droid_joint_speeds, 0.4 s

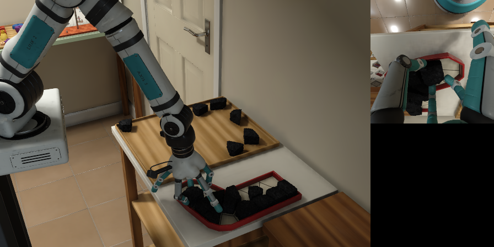R joints 27 30 123 10 21 -79, 482 -193 43, 14 0 -99, 73 68 10, 56, tips 0 -33 146, 105 -35 135, 21 30 147, -22 31 146, -105 -34 136. Torso joints 680. Base. Camera 217 -1089 849, 23 82 -52, 96 -29 -3

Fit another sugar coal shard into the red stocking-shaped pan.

[0.02, 0.03, -0.02, 0.02, -0.01, -0.04, 0.74, 0.000, 0.000, 0.000, -0.002, 0.000, 0.002, -0.003, -0.001, -0.001, 0.003, 0.000, 0.000, 0.000, 0.000, 0.000, 0.000, 0.000, 0.000, 0.000]
